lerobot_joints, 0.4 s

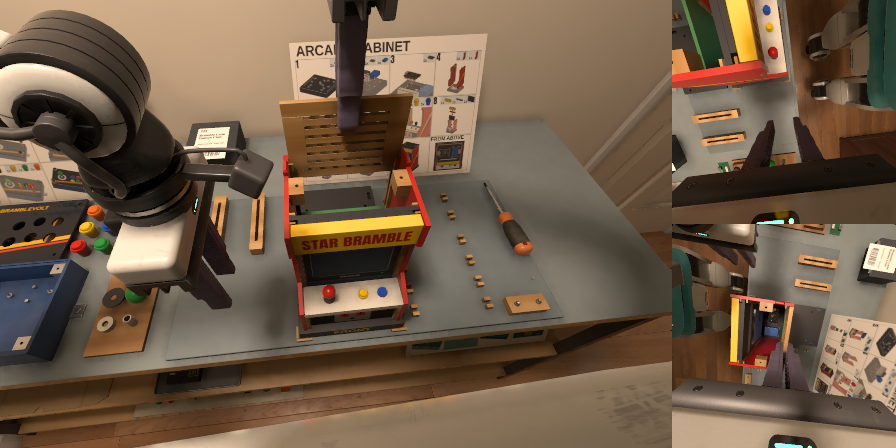R joints 123 20 -101 87 120 -93 -23, 447 -66 338, 0 0 -100, 100 -3 0, 5. L joints 115 35 -106 127 -75 77 -4, 324 110 195, 0 0 -100, -100 3 0, 35. Torso joints 387. Base. Head -8 54. Camera 142 -10 547, 58 -8 -81, -14 -99 0
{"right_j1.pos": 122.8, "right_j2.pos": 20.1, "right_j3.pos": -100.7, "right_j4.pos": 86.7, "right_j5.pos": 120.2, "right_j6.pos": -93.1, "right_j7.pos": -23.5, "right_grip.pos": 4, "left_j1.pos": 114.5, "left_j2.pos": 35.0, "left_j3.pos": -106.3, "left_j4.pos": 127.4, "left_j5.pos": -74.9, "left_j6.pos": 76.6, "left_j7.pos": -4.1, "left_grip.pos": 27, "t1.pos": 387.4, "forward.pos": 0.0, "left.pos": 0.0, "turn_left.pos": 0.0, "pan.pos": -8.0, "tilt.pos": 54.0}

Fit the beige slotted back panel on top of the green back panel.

{"right_j1.pos": 118.3, "right_j2.pos": 21.4, "right_j3.pos": -104.2, "right_j4.pos": 92.6, "right_j5.pos": 116.0, "right_j6.pos": -85.9, "right_j7.pos": -21.0, "right_grip.pos": 0, "left_j1.pos": 114.5, "left_j2.pos": 35.0, "left_j3.pos": -106.3, "left_j4.pos": 127.4, "left_j5.pos": -74.9, "left_j6.pos": 76.6, "left_j7.pos": -4.1, "left_grip.pos": 27, "t1.pos": 387.3, "forward.pos": 0.0, "left.pos": 0.0, "turn_left.pos": 0.0, "pan.pos": -8.0, "tilt.pos": 54.0}
